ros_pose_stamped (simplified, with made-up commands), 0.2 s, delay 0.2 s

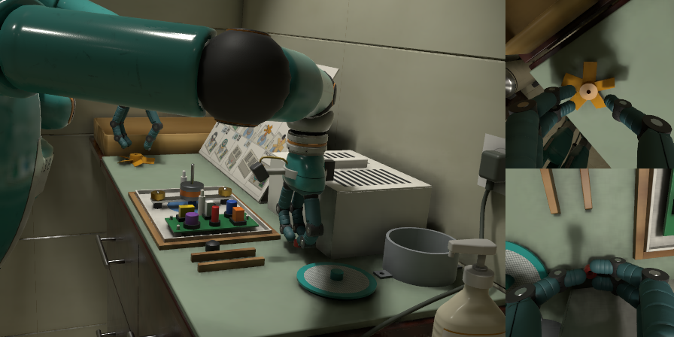R 512 -207 28, 0 0 -100, 6 100 0, 5, tips 0 -13 129, 12 8 130, -12 10 131. L 363 385 63, 0 0 -100, 82 -57 0, 37, tips 0 28 146, 12 -26 146, -12 -26 147. Base. Camera 128 -963 362, 36 90 -25, 93 -35 6
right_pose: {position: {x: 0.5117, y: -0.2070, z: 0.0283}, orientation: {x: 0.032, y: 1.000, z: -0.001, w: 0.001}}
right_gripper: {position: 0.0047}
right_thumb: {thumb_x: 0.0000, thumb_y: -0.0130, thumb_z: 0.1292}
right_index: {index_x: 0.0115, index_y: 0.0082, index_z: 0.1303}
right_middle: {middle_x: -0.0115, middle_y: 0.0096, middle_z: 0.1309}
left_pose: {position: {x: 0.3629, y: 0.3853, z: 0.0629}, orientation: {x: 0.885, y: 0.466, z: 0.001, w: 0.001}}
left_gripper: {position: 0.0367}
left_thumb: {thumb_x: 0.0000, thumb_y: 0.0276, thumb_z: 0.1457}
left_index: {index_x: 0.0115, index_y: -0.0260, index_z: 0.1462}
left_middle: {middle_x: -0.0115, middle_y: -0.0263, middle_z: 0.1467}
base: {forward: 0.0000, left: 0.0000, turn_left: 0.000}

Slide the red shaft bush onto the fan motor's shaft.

right_pose: {position: {x: 0.4831, y: -0.1431, z: 0.0703}, orientation: {x: 0.031, y: 1.000, z: -0.001, w: 0.001}}
right_gripper: {position: 0.0000}
right_thumb: {thumb_x: 0.0000, thumb_y: -0.0105, thumb_z: 0.1278}
right_index: {index_x: 0.0115, index_y: 0.0071, index_z: 0.1299}
right_middle: {middle_x: -0.0115, middle_y: 0.0061, middle_z: 0.1291}
left_pose: {position: {x: 0.3628, y: 0.3854, z: 0.0629}, orientation: {x: 0.885, y: 0.466, z: 0.001, w: 0.002}}
left_gripper: {position: 0.0368}
left_thumb: {thumb_x: 0.0000, thumb_y: 0.0276, thumb_z: 0.1450}
left_index: {index_x: 0.0115, index_y: -0.0263, index_z: 0.1462}
left_middle: {middle_x: -0.0115, middle_y: -0.0267, middle_z: 0.1460}
base: {forward: -0.0001, left: 0.0000, turn_left: 0.000}
